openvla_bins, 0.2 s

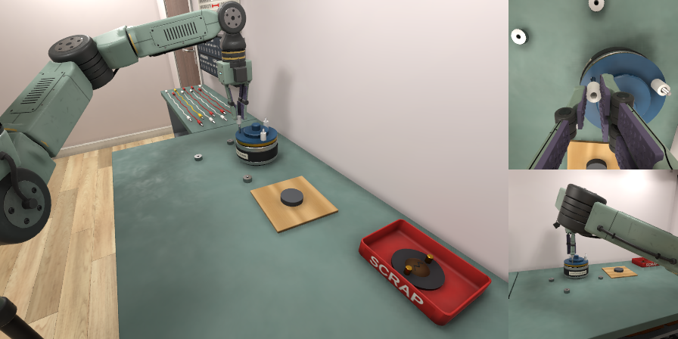R -49 -171 742, 4 84 54, 89 -28 37, 13. Base. Camera 403, -4 -84 -54

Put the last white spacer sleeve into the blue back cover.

128 131 130 128 128 128 20 128 128 128
